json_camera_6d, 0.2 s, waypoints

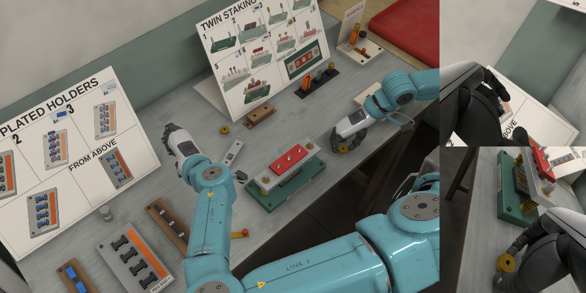R 338 4 1217, 2 59 81, -98 16 -9, 16, tips 15 24 124, 15 68 125, 7 43 74. L -110 17 1025, -40 22 89, 36 93 -7, 27, tips 16 -18 106, 16 -76 108, 6 -43 74. Base. Camera 1006, -2 -59 -81
{"right": {"position": [0.338, 0.004, 1.217], "rotation": [0.182, 0.792, -0.583, -0.983, 0.159, -0.091], "gripper": 0.016, "thumb": [0.015, 0.024, 0.124], "index": [0.015, 0.068, 0.125], "middle": [0.007, 0.043, 0.074]}, "left": {"position": [-0.110, 0.017, 1.025], "rotation": [0.842, -0.289, 0.457, 0.358, 0.931, -0.071], "gripper": 0.027, "thumb": [0.016, -0.018, 0.106], "index": [0.016, -0.076, 0.108], "middle": [0.006, -0.043, 0.074]}, "base": [0.000, 0.000, 0.000]}

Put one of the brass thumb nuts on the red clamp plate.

{"right": {"position": [0.338, 0.004, 1.217], "rotation": [0.183, 0.794, -0.580, -0.983, 0.157, -0.095], "gripper": 0.010, "thumb": [0.015, 0.028, 0.124], "index": [0.015, 0.063, 0.125], "middle": [0.007, 0.044, 0.074]}, "left": {"position": [-0.109, 0.017, 1.025], "rotation": [0.842, -0.289, 0.457, 0.358, 0.931, -0.071], "gripper": 0.028, "thumb": [0.016, -0.018, 0.107], "index": [0.016, -0.077, 0.108], "middle": [0.006, -0.043, 0.075]}, "base": [0.000, 0.000, 0.000]}
